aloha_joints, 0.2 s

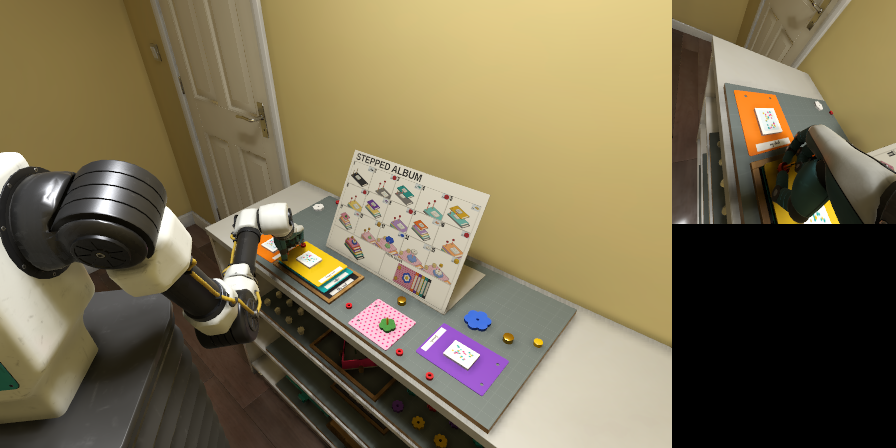R joints 17 7 80 4 -60 4, 544 -288 841, 0 0 -100, 100 -8 0, 3, tips 18 34 105, 19 60 107, 6 44 65, -10 41 58, -21 41 53. Torso joints 440. Base. Camera -392 -430 1558, 83 -1 -56, -6 -99 -8
[0.300, 0.119, 1.396, 0.073, -1.051, 0.064, 0.04, 0.018, 0.034, 0.105, 0.019, 0.060, 0.107, 0.006, 0.044, 0.065, -0.010, 0.041, 0.058, -0.021, 0.041, 0.053, 0.440, 0.000, 0.000, 0.000]

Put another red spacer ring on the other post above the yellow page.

[0.299, 0.117, 1.379, 0.071, -1.032, 0.063, 0.00, 0.018, 0.035, 0.105, 0.019, 0.057, 0.106, 0.006, 0.044, 0.065, -0.011, 0.042, 0.058, -0.021, 0.041, 0.053, 0.440, 0.000, 0.000, 0.000]
